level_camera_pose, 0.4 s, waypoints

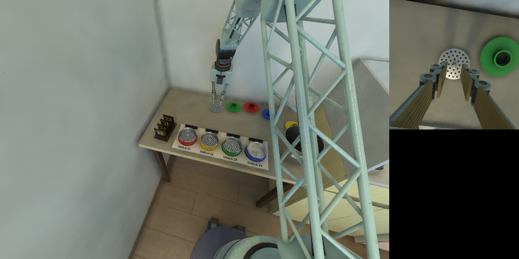R 153 684 787, 0 100 0, 97 0 -25, 32. Base. Camera 758, 0 79 62, 100 0 0
R538671447500600500597500475032 B500500500

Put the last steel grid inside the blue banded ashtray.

R538681447500600500597500475032
